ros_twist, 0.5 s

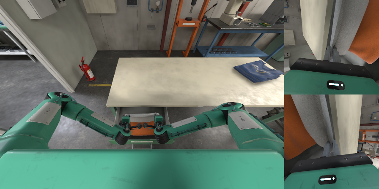R 449 -106 831, 82 0 -57, 57 0 82, 10. L 443 102 829, 81 -1 -58, -58 -1 -81, 8. Base. Head 0 52. Camera 130 0 1499, 62 0 -79, 0 -100 0

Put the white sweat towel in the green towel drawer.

right_twist: {linear: {x: -0.063, y: 0.000, z: -0.061}, angular: {x: 0.00, y: 0.23, z: -0.01}}
right_gripper: {position: 0.007}
left_twist: {linear: {x: -0.064, y: -0.001, z: -0.060}, angular: {x: 0.00, y: 0.24, z: 0.00}}
left_gripper: {position: 0.006}
cmd_vel: {linear: {x: 0.000, y: 0.000}, angular: {z: 0.000}}
head: {pan: 0.00, tilt: 0.00}
